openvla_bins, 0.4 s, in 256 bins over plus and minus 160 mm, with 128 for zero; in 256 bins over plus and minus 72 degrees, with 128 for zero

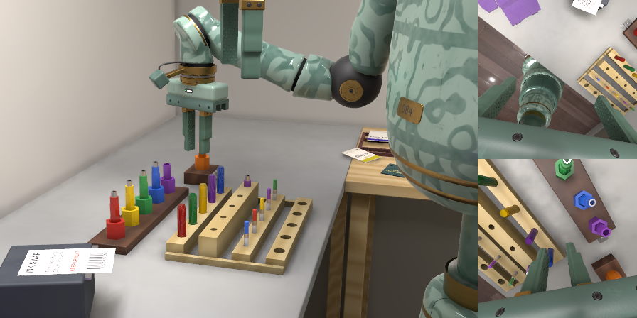R -78 -25 1220, -3 96 28, -80 -19 57, 25. L 0 -116 766, -2 96 27, -21 -27 94, 110. Base. Camera 1238, 2 -96 -28

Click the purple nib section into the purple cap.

188 150 139 128 128 128 58 128 128 128 128 128 128 255 128 128 128
